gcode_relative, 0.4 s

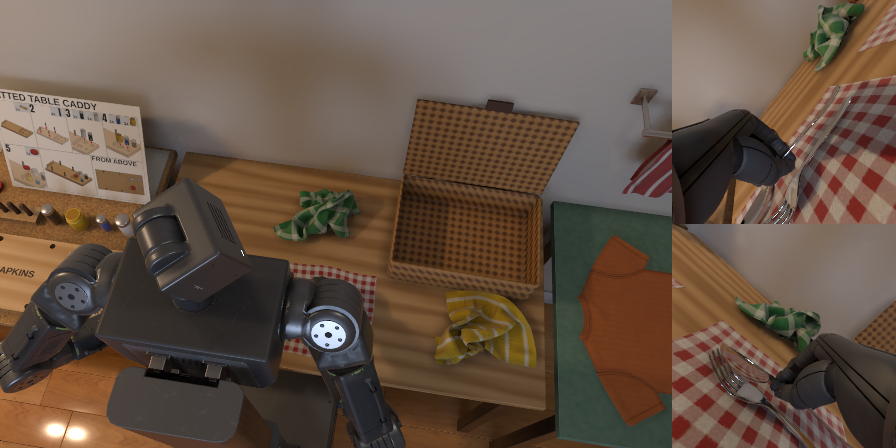R 290 -137 31, 30 7 -95, 95 4 31, 0, tips 10 39 103, 17 42 105, 3 44 105, -10 41 101, -26 43 92. L 281 190 30, 32 1 -95, -92 25 -31, 0, tips 13 -41 102, 17 -47 105, 4 -40 104, -10 -41 101, -23 -41 92. Base. Camera -208 -252 1420, 45 6 -89, 15 -99 1

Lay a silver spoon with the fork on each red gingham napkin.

T1 M100 (thumb) -2.5 -12.9 3.9
T1 M100 (index) -0.8 9.4 2.9
T1 M100 (middle) -0.6 5.3 1.7
T1 M100 (ring) -0.3 3.4 -0.2
T1 M100 (little) 0.6 5.1 0.3
T2 G91 G1 X0.0 Y0.0 Z0.0 A0.0 B0.0 C0.0 S28.1
T2 M100 (thumb) -2.3 33.0 6.9
T2 M100 (index) 1.3 -20.5 3.2
T2 M100 (middle) -0.5 -19.5 2.0
T2 M100 (ring) 0.2 -15.9 0.6
T2 M100 (little) 0.3 -17.3 -0.3
